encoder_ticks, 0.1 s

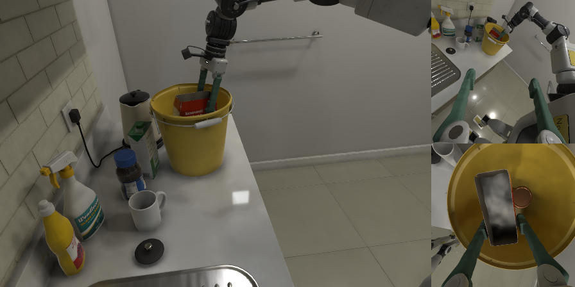R joints 126 53 -124 64 -66 17 -99, 635 -599 251, 25 2 -97, 38 -92 8, 62. L joints 115 36 -48 141 -66 5 -17, 341 -4 553, 26 -82 -52, -80 -48 36, 124. Torso joints 565. Camera 684 250 647, -8 -83 -55, -99 12 -4
3476,2649,636,2778,1299,2245,917,62,3358,2463,1496,3651,1296,2103,1852,124,565

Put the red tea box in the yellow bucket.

3406,2629,641,2726,1331,2263,878,53,3356,2464,1497,3651,1297,2104,1851,124,565
